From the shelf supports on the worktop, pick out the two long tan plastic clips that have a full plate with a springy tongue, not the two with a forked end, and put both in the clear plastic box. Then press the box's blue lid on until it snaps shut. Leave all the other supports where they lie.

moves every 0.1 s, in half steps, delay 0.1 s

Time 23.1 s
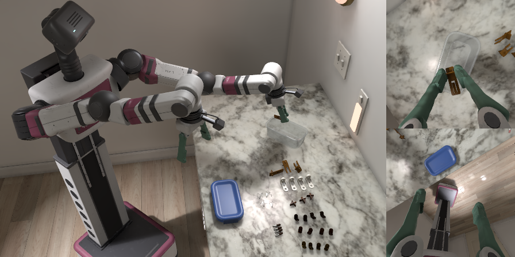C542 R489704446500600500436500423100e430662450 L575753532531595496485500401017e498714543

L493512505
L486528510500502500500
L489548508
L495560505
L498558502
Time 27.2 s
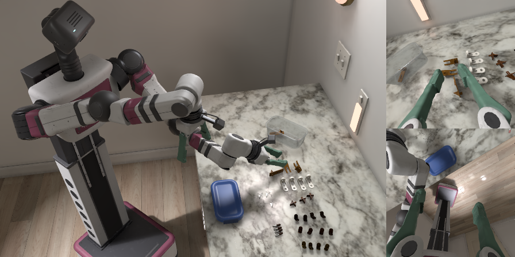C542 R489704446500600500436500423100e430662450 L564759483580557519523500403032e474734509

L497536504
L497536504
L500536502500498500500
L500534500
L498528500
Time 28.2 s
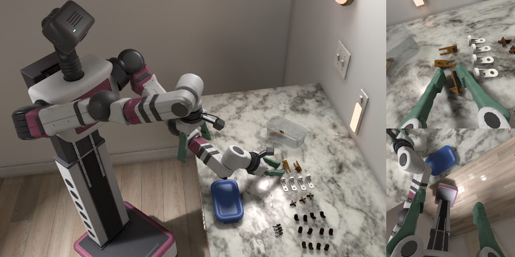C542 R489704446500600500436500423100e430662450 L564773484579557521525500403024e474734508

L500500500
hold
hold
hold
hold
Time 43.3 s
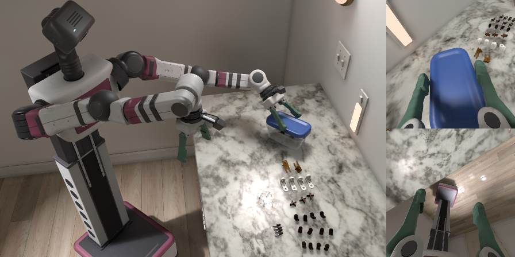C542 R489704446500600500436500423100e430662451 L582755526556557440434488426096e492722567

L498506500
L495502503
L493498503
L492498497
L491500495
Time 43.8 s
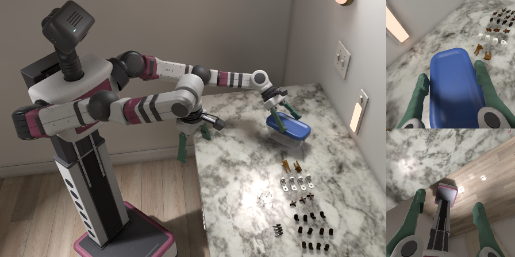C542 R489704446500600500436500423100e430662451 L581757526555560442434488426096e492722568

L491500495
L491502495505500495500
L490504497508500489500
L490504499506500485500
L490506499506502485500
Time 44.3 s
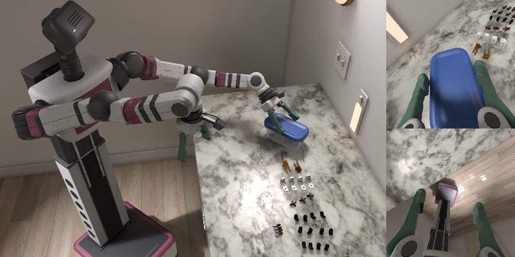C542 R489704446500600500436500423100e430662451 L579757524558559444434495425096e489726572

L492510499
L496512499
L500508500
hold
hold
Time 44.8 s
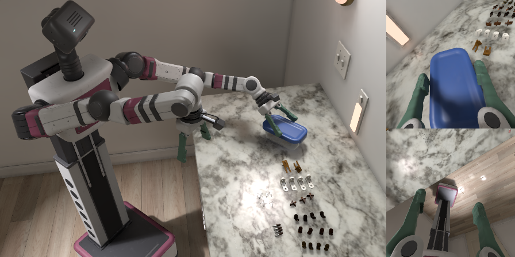C542 R489704446500600500436500423100e430662451 L578759524561557445433500426096e488728573

hold
L500508500
L500516500
L500520500
L500526500
hold
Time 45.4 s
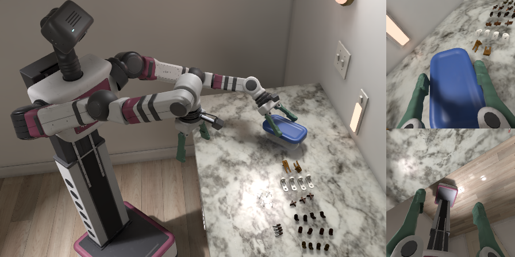C542 R488704446500600500436500423100e430662451 L577759524561557445433500426096e488728572

L502526500
hold
hold
L502518500
L502508500
L502500500
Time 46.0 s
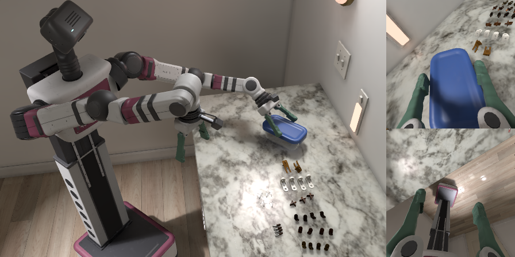C542 R488704446500600500436500423100e430662451 L577760524561556445433500426096e487728572

L502492500
L500490500
L498490498
L498492500
hold
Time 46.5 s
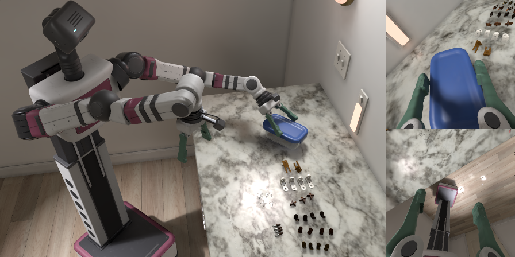C542 R489704446500600500436500423100e430662451 L578759524561558445433500426096e488727573

L500498500
hold
hold
hold
hold
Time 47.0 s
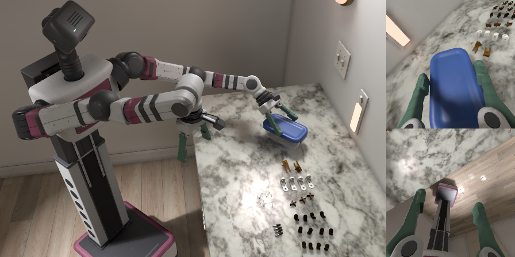C542 R489704446500600500436500423100e430662451 L578758524561558445433500426096e488727573

hold
L498498500
L496498499
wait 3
L500498500
L500500500
L500506500
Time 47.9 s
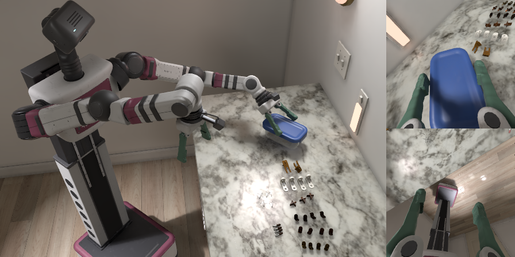C542 R489704446500600500436500423100e430662451 L578758524561558445433500426096e488727573

L498508500
L498504500
L498502500500498500510
L500502500
hold
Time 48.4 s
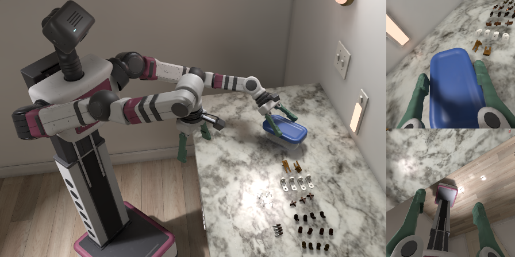C542 R489704446500600500436500423100e430662451 L577760524561557446434500425096e487728573

hold
hold
hold
L498492500
L498478500
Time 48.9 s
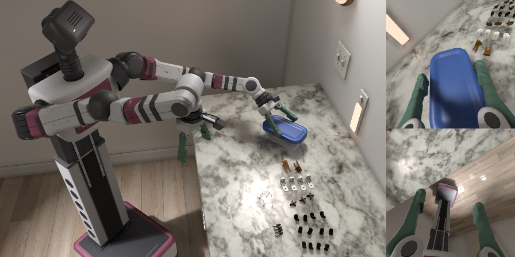C542 R489704446500600500436500423100e430662451 L578760524561557446434500425100e487728573

L495466505
L490456511
L482448516
L475442523
L473446522
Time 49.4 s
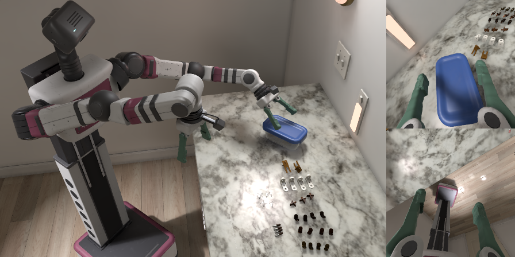C542 R489704446500600500436500423100e430662451 L575750526561557446434500425100e487723579

L479462517500502500500
L489478508
L496492501
L500500500
hold
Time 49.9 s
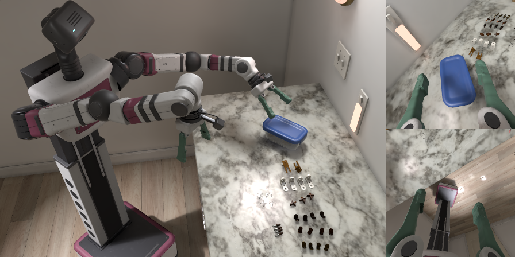C542 R489704446500600500436500423100e430662451 L571741530561558445433500425100e485717587

hold
hold
hold
hold
hold
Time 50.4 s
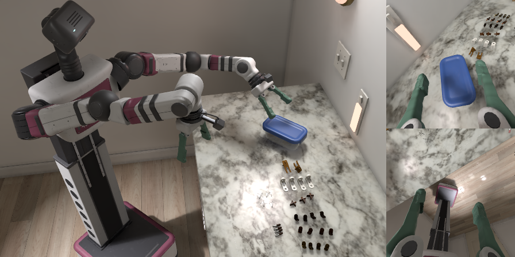C542 R489704446500600500436500423100e430662451 L571741530561557445433500425100e485717587

hold
hold
hold
hold
hold
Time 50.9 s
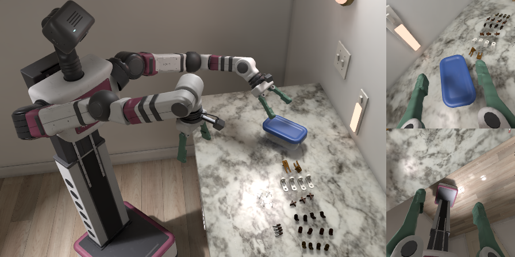C542 R489704446500600500436500423100e430662451 L571741530561558445433500425100e485717587

done
